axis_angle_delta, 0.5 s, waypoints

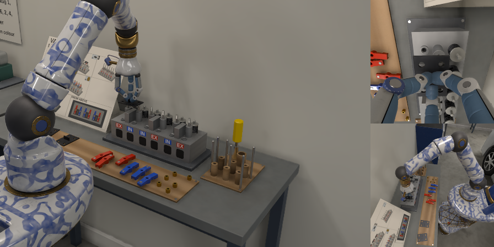R 555 95 158, 1 -3 -100, 86 -51 2, 0, tips 0 -6 145, 6 3 145, -9 5 146. Base. Camera -567 -798 737, 78 46 -43, 52 -85 4

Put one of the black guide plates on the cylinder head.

position: -0.1 -0.1 -2.6; rotation: -0.54 0.84 0.00 0.5; gripper: 1.8; thumb: 0.0 1.8 -1.2; index: -2.4 -1.4 -2.0; middle: 2.5 -1.4 -1.9
base: 0.0 0.0 0.0
